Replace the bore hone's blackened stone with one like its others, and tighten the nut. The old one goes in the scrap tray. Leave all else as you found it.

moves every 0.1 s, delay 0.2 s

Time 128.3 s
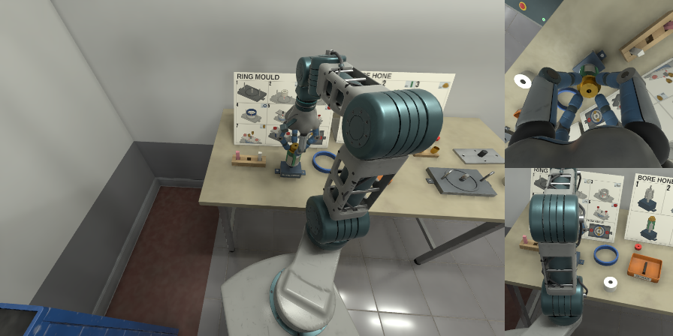C550 R540624382500600500497500600040t500470657i530500658m500530657r470500658e551547312

R500500500500439500500
R500500500500439500500
R500500500500439500500
R500500500500439500500
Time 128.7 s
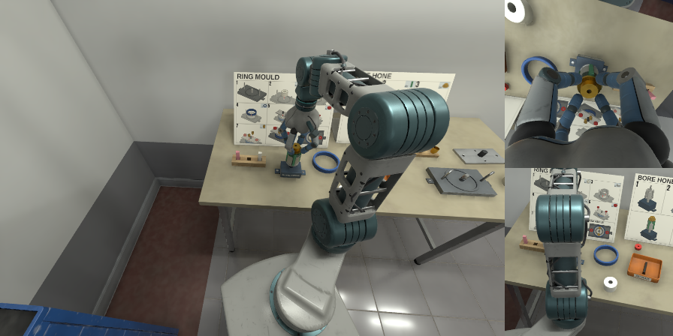C550 R540625382500600500414500550040t500470657i530500658m500530657r470500658e554547312

R500500500500439500500
R500499500501440500500
R500500500501444500500
R500500500500452500500t500506500i494500500m500494500r506500500
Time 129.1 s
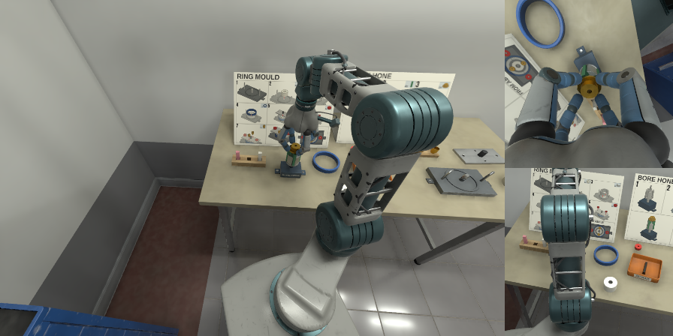C550 R540624382500600499407500464040t500470657i530500658m500530657r470500658e555547313

R500500500500470500500t500512500i488500500m500488500r512500500
R500500500500491500500t500511500i488500500m500488500r512500500
R500501500500522500500t500505497i490500496m500491496r509500496e502501500
R500503500500548500500t500506496i489500494m500489494r511500494
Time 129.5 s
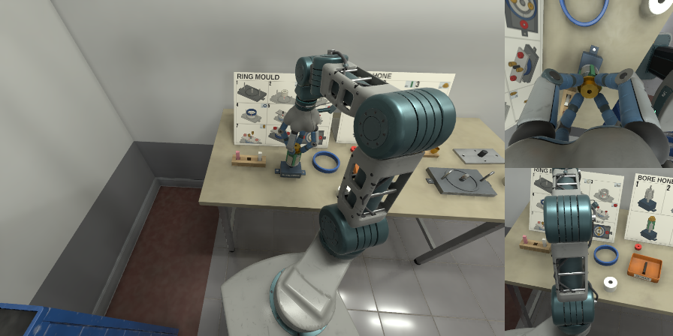C550 R540624382500600500449500414032t500475658i526500658m500526658r474500658e557547313

R500503500500560500500t500507496i488500494m500488494r511500494
R500502500500562500500i488500494m500488494r512500494
R500502500500562500500t500508497i487500494m500487494r513500494
R500502500500563500500t500508496i486500493m500486493r514500493
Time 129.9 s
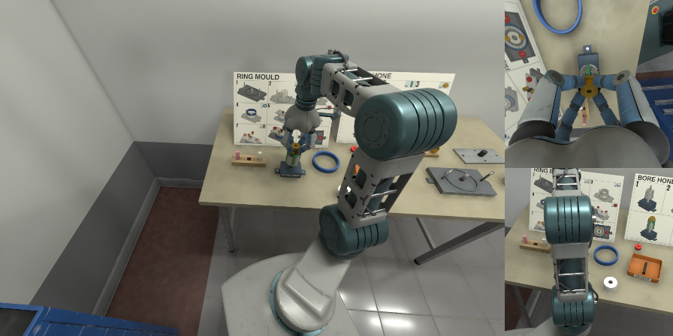C550 R540624382500600500413500451027t500478657i523500658m500524658r477500657e556547313

R500502500500563500500t500509496i485500493m500485493r515500493
R500502501499563500500t500510495i484500492m500483492r516500492
R500502501499563500500i483500492m500482492r517500492e496499501
R500502501500563500500t500511495i481500491m500481491r518500491
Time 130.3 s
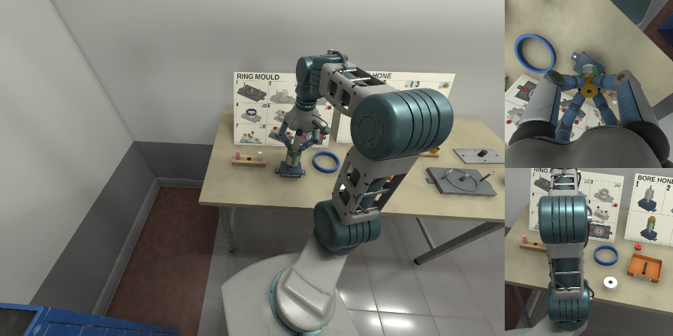C550 R540624382500600500404500527026t500478657i523500657m500523657r477500657e554547312

R500502501500562500500t500512494i480500490m500480490r519500490
R500502501500562500500t500513494i479500490m500479490r520500490
R500502501500563500500i478500489m500478489r521500489
R500502501500563500500t500514493i477500488m500477488r522500488
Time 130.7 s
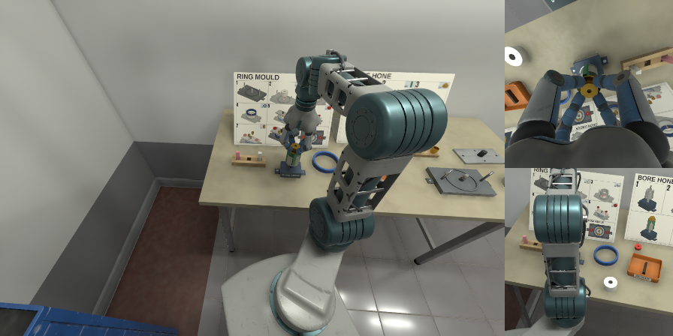C550 R540624382500600500461500592026t500478657i523500657m500523657r478500657e552547312

R500502501500563500500t500515492i476500487m500476487r524500487
R500502501500563500500i475500487m500475487r525500487e493500500
R501502501500563500500t500517492i474500486m500474486r526500486
R501502501500562500500i473500485m500473485r527500485
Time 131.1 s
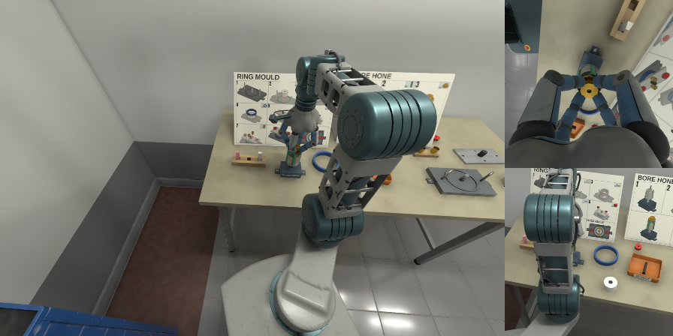C550 R540624382500600500557500582026t500478657i522500657m500523657r478500657e548547311

R501502501500559500500t500518491i472500484m500472484r528500484
R501502501500555500500i471500483m500471483
R501502501500551500500
R501502501500546500500
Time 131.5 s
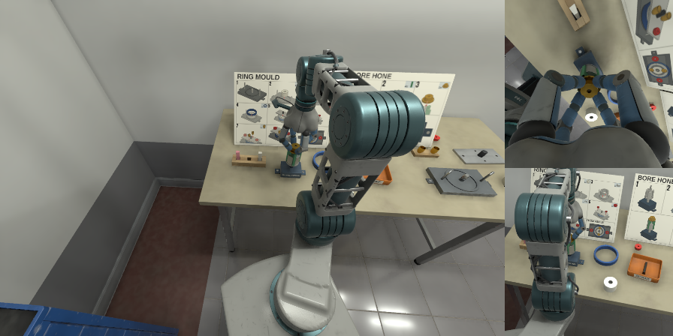C550 R540624382500600500600500509026t500478657i522500657m500523657r478500657e544547311

R501502501500541500500
R501502500500537500500e495500500
R501502500500533500500
R501502500500529500500
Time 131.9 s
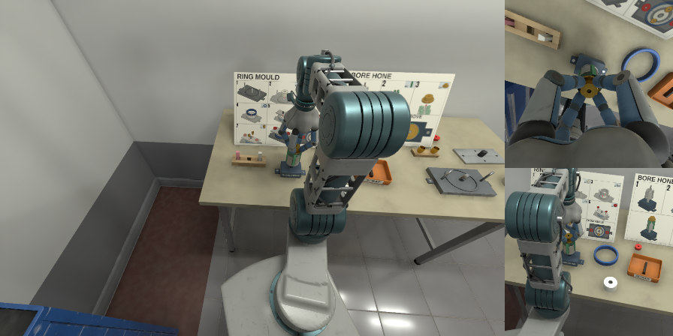C550 R540624382500600500585500447026t500478657i522500657m500523657r478500657e540547311

R501502500500525500500
R501502500500520500500
R500502500500512500500
hold
